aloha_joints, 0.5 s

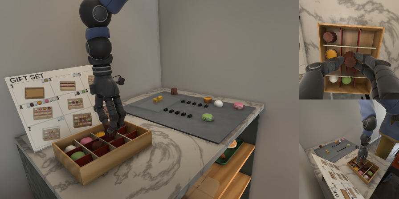R joints 14 123 -53 125 -44 8 -15, 338 -724 951, 0 0 -100, -55 83 0, 28, tips 0 -25 176, 15 25 178, -15 25 178. Torso joints 727. Base. Camera 308 -107 1225, -18 -94 -30, -98 21 -6
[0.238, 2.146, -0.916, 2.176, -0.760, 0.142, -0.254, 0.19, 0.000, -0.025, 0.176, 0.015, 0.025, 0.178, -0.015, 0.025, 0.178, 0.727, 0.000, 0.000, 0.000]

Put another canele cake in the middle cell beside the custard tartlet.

[0.221, 2.106, -0.928, 2.170, -0.751, 0.089, -0.254, 0.09, 0.000, -0.008, 0.170, 0.015, 0.011, 0.174, -0.015, 0.010, 0.173, 0.727, 0.000, 0.000, 0.000]
